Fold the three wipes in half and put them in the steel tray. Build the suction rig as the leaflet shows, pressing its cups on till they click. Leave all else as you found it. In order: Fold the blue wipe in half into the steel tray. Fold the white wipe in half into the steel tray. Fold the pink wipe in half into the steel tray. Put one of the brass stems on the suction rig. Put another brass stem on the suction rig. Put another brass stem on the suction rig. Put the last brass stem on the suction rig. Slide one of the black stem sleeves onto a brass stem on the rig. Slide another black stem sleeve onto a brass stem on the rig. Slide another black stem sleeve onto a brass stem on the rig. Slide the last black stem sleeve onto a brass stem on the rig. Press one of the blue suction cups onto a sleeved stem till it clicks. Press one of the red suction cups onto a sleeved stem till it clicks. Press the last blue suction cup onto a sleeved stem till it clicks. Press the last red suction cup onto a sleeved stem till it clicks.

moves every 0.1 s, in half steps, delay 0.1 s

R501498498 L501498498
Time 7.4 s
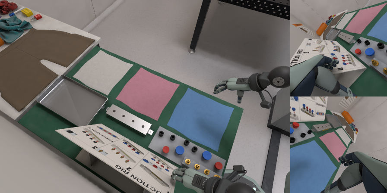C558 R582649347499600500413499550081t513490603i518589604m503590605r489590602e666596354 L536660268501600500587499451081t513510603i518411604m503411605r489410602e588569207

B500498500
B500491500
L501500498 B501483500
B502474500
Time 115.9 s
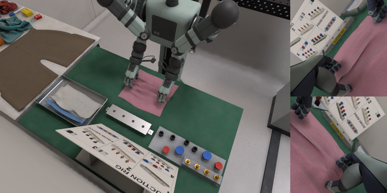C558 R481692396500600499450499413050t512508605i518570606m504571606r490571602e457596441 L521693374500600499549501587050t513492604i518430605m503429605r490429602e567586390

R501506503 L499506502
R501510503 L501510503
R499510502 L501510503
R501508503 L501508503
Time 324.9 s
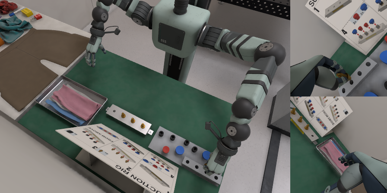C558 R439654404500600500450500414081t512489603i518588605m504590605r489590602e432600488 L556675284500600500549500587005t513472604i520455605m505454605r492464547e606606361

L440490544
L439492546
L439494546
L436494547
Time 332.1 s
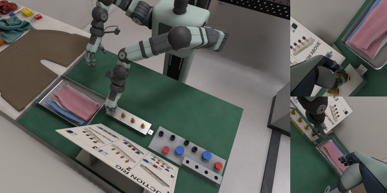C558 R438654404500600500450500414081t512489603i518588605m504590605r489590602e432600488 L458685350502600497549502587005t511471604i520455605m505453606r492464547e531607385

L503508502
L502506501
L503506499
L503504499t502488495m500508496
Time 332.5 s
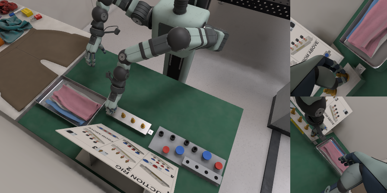C558 R438654404500600500450500414081t512489603i518588605m504590605r489590602e432600488 L458687350502600497549502587005t511471604i520455605m505453606r492464547e530608385

hold
L503504502t503486495
Lt502488496
L502498501t502486495
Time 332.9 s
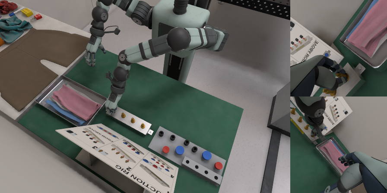C558 R438654404500600500450500414081t512489603i518588605m504590605r489590602e432600488 L458687350501600497549502587005t512471604i520455605m505453605r492464547e530609385

L502498501500500500500t502484494i499506498m500509496
hold
hold
hold
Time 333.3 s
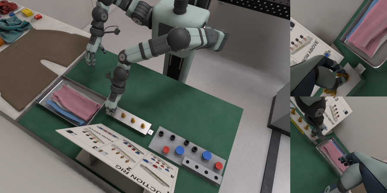C558 R438654404500600500450500414081t512489603i518588605m504590605r489590602e432600488 L458687350502600496549502587005t512471604i520455605m506453605r492464547e530609385

hold
Lt502484494i498507497
Lt503483493m499510495
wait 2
Lm498510495
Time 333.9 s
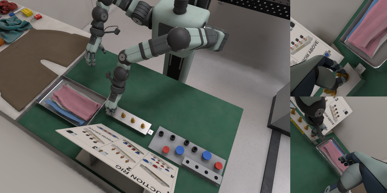C558 R438654404500600500450500414081t512489603i518588605m504590605r489590602e432600488 L458687350502600496549502587005t513471604i520455605m507453605r492464547e530608385

hold
hold
hold
hold
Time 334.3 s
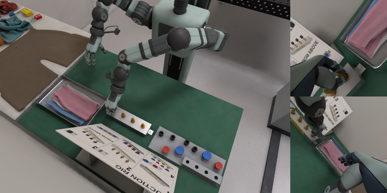C558 R438654404500600500450500414081t512489603i518588605m504590605r489590602e432600488 L458687350502600496549502587004t512471603i520455605m505453605r492464547e530608385

hold
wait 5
Lt502487496i498505498m499509496
Lt502489496m499508496
hold
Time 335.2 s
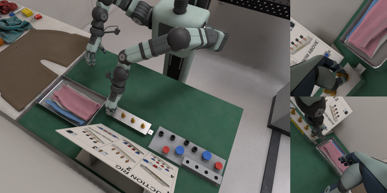C558 R438654404500600500450500414081t512489603i518588605m504590605r489590602e432600488 L458687350502600496549502587005t512471604i520455605m505453605r492464547e530608385

Lt502488496i499504498
hold
hold
hold
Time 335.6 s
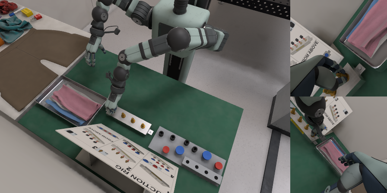C558 R438654404500600500450500414081t512489603i518588605m504590605r489590602e432600488 L458687350502600497549502587005t513472604i519455605m504454605r492464547e530609385

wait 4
Lt501489497i499504499m500506497
Lt500495499i500502500m500503499
Lt500501500i500500499m500499500
Li500499500
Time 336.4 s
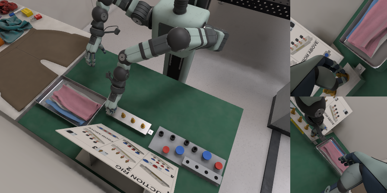C558 R438654404500600500450500414081t512489603i518588605m504590605r489590602e432600488 L458687350502600497549502587005t513472604i519454605m504454605r492464547e530608385

hold
Lt500501500i500498500m500499500
Lt500502500i500498500m500498500
Lt500506500i500493500m500493500r500501501
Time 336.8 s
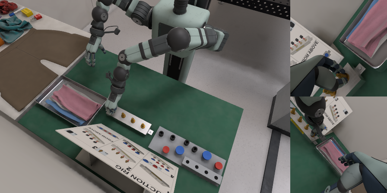C558 R438654404500600500450500414081t512489603i518588605m504590605r489590602e432600488 L458687350502600497549502587009t512474604i519453605m504452605r492464547e530609385

Lt500509500i500489500m500487499r500501504
Lt500511500i500486500m501486500
Lt500509500i500488500m501489500r500501505
Lt500505500r500501504
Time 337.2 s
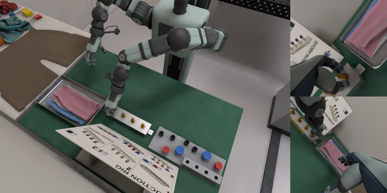C558 R438654404500600500450500414081t512489603i518588605m504590605r489590602e432600488 L458687350502600497549502587031t512483604i519441605m505439605r492465550e530609385

Lt500501500r500501504
hold
Lr500500502
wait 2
L504488501
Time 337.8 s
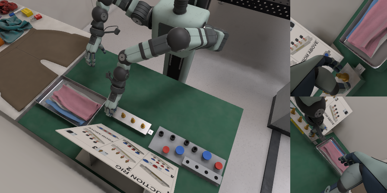C558 R438654404500600500450500414081t512489603i518588605m504590605r489590602e432600488 L458687350502600497549502587038t512486604i519436605m505435605r492466555e530609385

L504472501
L515456495502500501500
L533448486505500503500
L546460477505502503500
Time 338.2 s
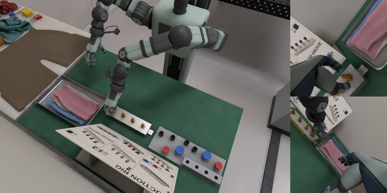C558 R438654404500600500450500414081t512489603i518588605m504590605r489590602e432600488 L459682350501600497549502587038t512486604i519436605m505435605r492466555e532605385

L554482473
L559496469
L562498467
L565498466
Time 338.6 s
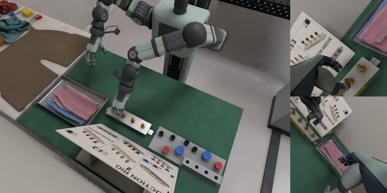C558 R439654404500600500450500414081t512489603i518588605m504590605r489590602e432600488 L470677344500600499550501587038t512486604i519435605m505435605r492466555e543599379

L571498465
L572500463
L573500462
L571500465
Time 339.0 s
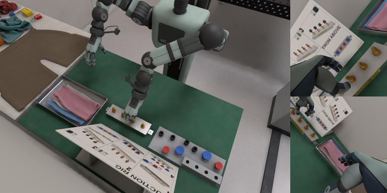C558 R438654404500600500450500414081t512489603i518588605m504590605r489590602e432600488 L484677337500600499550501587038t512486604i519435605m505435605r492466555e556595372

L571500465e560500475
L571500465e563502477
L574504467e564504479
L572510471
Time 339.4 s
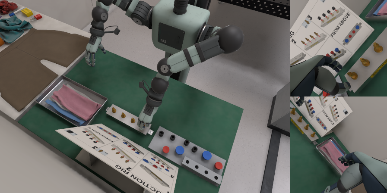C558 R438654404500600500450500414081t512489603i518588605m504590605r489590602e432600488 L499677329500600500550500587038t512486604i519435605m505435605r492466555e570594368

L569514471
L554522476
L537532484
L521534490
